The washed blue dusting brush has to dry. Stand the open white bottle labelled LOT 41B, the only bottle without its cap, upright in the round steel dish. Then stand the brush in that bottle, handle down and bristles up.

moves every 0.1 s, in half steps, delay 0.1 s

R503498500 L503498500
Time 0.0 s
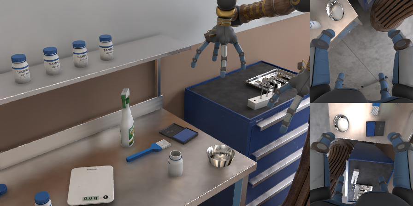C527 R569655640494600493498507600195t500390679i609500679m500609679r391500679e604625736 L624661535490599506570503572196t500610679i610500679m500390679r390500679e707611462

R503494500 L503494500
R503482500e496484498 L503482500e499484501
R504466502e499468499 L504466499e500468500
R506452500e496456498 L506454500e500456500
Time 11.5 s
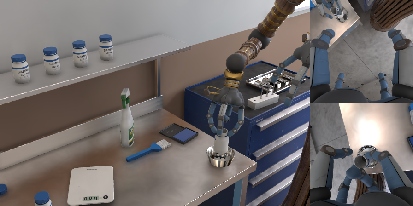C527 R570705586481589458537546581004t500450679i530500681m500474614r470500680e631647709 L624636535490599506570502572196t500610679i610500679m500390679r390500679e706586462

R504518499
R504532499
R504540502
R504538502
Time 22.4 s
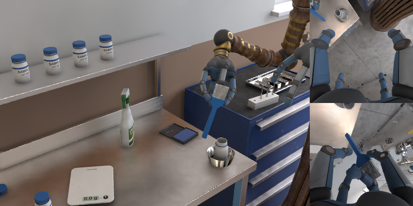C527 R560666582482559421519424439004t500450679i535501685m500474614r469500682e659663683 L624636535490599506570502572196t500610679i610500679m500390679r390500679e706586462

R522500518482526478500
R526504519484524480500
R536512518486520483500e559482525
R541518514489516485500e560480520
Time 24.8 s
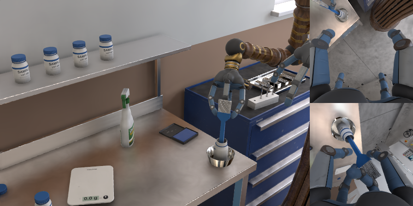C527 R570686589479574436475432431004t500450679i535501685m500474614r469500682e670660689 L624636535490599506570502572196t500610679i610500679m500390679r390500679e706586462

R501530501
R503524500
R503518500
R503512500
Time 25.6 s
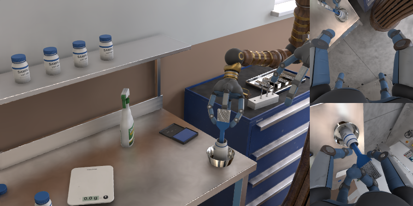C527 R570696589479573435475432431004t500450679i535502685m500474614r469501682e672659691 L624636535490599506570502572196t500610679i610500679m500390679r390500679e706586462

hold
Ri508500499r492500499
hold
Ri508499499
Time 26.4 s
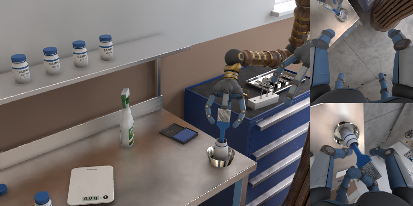C527 R570696589479574436475432431004t500450679i548501682m500474614r456501680e672659691 L624636535490599506570502572196t500610679i610500679m500390679r390500679e706586462

Ri507499498r490500499
Ri504499498
hold
Rr498500500
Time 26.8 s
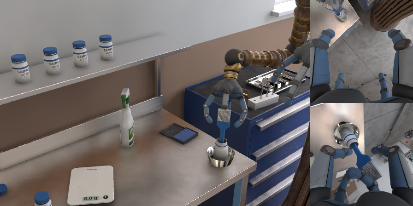C527 R570696589479574436475432431004t500450679i554500680m500474614r446500679e672659691 L624636535490599506570502572196t500610679i610500679m500390679r390500679e706586462

hold
R504498502
R505496509
R509494519
R514488536
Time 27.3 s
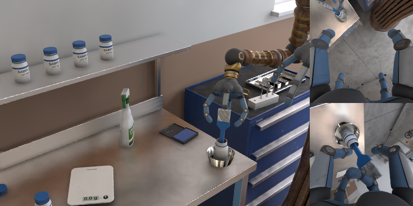C527 R570696590479574436475432431004t500450679i554500679m500474614r446500679e672659691 L624636535490599506570502572196t500610679i610500679m500390679r390500679e706586462

R518480552
R523470566e528472542
R526462572e532468546
R525460564
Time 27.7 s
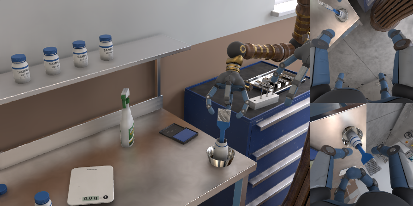C527 R574691602479574436475432431004t500450679i554500679m500474614r446500679e678654698 L624636535490599506570502572196t500610679i610500679m500390679r390500679e706586462

R520464550
R513474534
R509484519
R505492509
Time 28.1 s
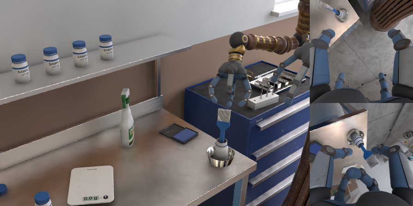C527 R578684612479574436475432431004t500450679i554500679m500474614r446500679e684649705 L624636535490599506570502572196t500610679i610500679m500390679r390500679e706586462

hold
hold
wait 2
R501498501
hold
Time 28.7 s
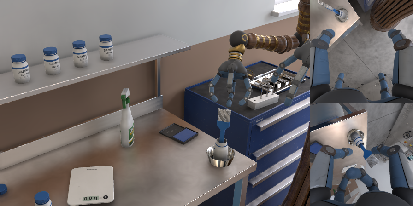C527 R578684613479574436475432431004t500450679i554500679m500474614r446500679e684648706 L624636535490599506570502572196t500610679i610500679m500390679r390500679e706586462

hold
R503500500
hold
hold
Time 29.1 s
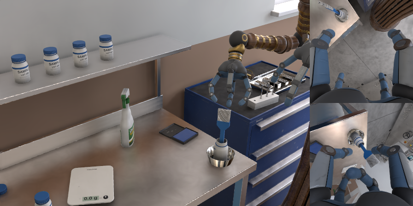C527 R578684613479574436475432431004t500450679i554500679m500474614r446500679e684648705 L624636535490599506570502572196t500610679i610500679m500390679r390500679e706586462

hold
hold
hold
hold
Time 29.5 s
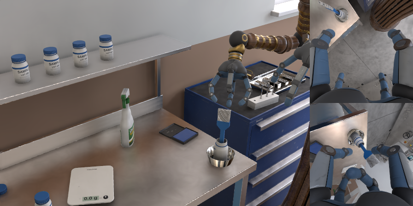C527 R578684613479574436475432431004t500450679i554500679m500474614r446500679e684648706 L624636535490599506570502572196t500610679i610500679m500390679r390500679e706586462

done
